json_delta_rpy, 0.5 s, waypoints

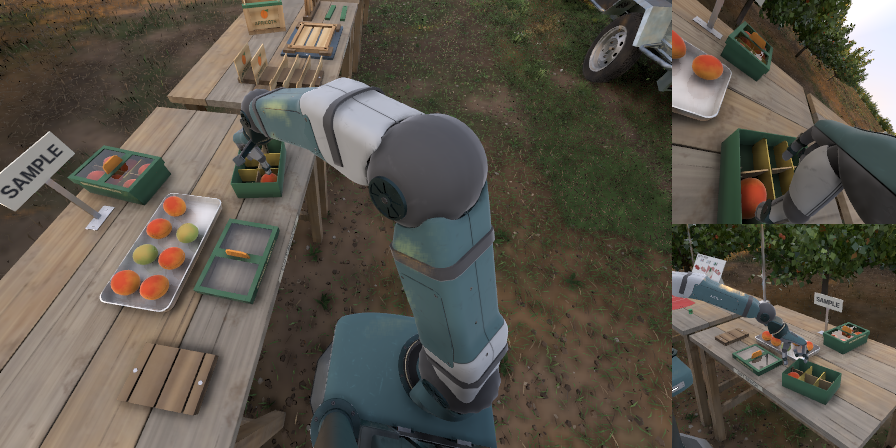R 468 481 108, 10 -6 -99, 54 84 0, 42, tips 15 7 124, 15 86 125, 6 43 70. Base. Camera 8 185 594, 53 9 -84, 17 -98 0

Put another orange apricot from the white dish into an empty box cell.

{"arm": {"position": {"x": -97.6, "y": 167.2, "z": -6.8}, "rotation": {"roll": 2.9, "pitch": 4.2, "yaw": 7.8}, "thumb": {"thumb_x": 0.6, "thumb_y": -0.2, "thumb_z": 0.0}, "index": {"index_x": 0.0, "index_y": 0.4, "index_z": 0.0}, "middle": {"middle_x": 0.0, "middle_y": 0.2, "middle_z": 3.1}}}
